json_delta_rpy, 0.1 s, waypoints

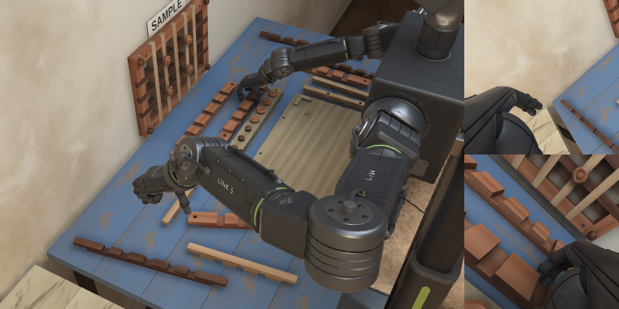R 557 -324 14, 0 0 -100, 100 -1 0, 30, tips 13 14 105, 20 56 105, 5 56 105, -8 34 53, -18 33 48. L 424 379 326, 0 0 -100, -100 0 0, 81, tips 13 11 103, 20 -89 104, 5 -89 105, -8 -34 56, -18 -33 50. Base. Camera 31 909 1102, 30 -64 -71, -90 -44 1

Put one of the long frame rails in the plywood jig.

{"right": {"position": {"x": 0.0, "y": 0.0, "z": 30.0}, "rotation": {"roll": -0.4, "pitch": 0.1, "yaw": 0.5}, "grip": 0.19, "thumb": {"thumb_x": 0.9, "thumb_y": 13.3, "thumb_z": -2.1}, "index": {"index_x": -0.7, "index_y": -6.9, "index_z": -1.8}, "middle": {"middle_x": -0.2, "middle_y": -7.0, "middle_z": -2.1}, "ring": {"ring_x": 0.0, "ring_y": 0.0, "ring_z": -1.6}, "little": {"little_x": 0.1, "little_y": 0.0, "little_z": -2.6}}, "left": {"position": {"x": 0.5, "y": -0.3, "z": -0.8}, "thumb": {"thumb_x": 0.0, "thumb_y": -0.3, "thumb_z": 0.1}, "index": {"index_x": -0.4, "index_y": 0.0, "index_z": 0.0}, "ring": {"ring_x": 0.0, "ring_y": 0.0, "ring_z": -0.2}, "little": {"little_x": 0.4, "little_y": 0.0, "little_z": 0.2}}, "base": {"forward": 0.0, "left": -0.1, "turn_left": 0.0}}
